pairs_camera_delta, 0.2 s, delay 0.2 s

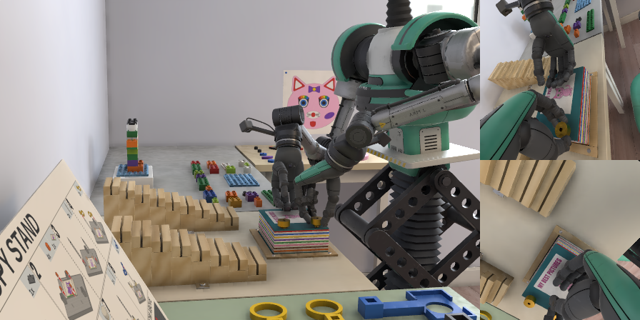R 96 84 1244, 1 50 -86, -7 86 50, 14, tips 15 32 124, 21 61 125, 4 62 126, -13 62 121, -28 64 110. L 161 119 1162, -2 99 17, 68 13 -72, 18, tips 15 -32 124, 24 -64 125, 6 -64 125, -10 -40 61, -21 -40 55. Base. Camera 391, 1 -98 -17

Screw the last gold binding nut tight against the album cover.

R: position x=+0 y=+5 z=+2 rotation rx=-0.4 ry=+0.0 rz=-0.1 grip=+4 thumb thumb_x=+0 thumb_y=+1 thumb_z=+0 index index_x=+0 index_y=+0 index_z=+0 middle middle_x=-1 middle_y=+7 middle_z=+1 ring ring_x=+0 ring_y=+0 ring_z=+0 | L: position x=-1 y=-1 z=+0 rotation rx=-0.6 ry=+42.1 rz=+7.5 grip=-15 thumb thumb_x=+2 thumb_y=-19 thumb_z=-7 index index_x=-2 index_y=+10 index_z=-3 middle middle_x=-1 middle_y=+10 middle_z=-4 ring ring_x=+0 ring_y=-1 ring_z=-3 little little_x=+0 little_y=-1 little_z=-3 | base forward=+0 left=+0 turn_left=+0.0
